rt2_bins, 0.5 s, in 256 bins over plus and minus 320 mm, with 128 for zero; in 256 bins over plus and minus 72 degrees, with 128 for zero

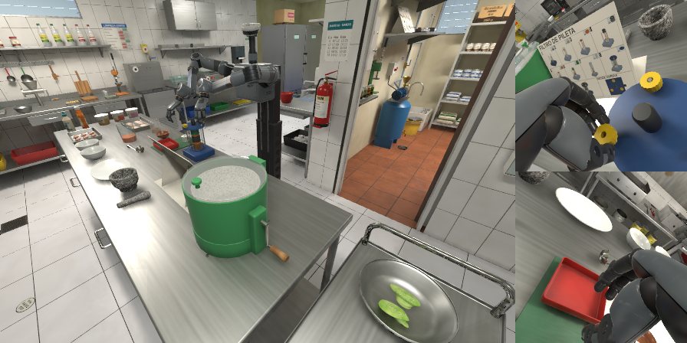R 572 -290 195, -1 0 -100, 99 -17 -1, 45, tips 17 16 124, 26 77 125, 6 77 124, -13 40 66. L 552 31 247, 0 0 -100, -79 -62 0, 22, tips 17 -29 123, 25 -68 124, 6 -65 124, -13 -42 57. Base. Camera 1233 1224 656, -60 -61 -51, -70 71 -3

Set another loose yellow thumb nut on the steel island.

0 128 128 128 128 128 128 136 128 128 128 128 128 128 128 128 128 128 128 128 128 128 135 128 128 128 237 128 128 128 128 128 128 128 128 128 128 128 128 128 128 128
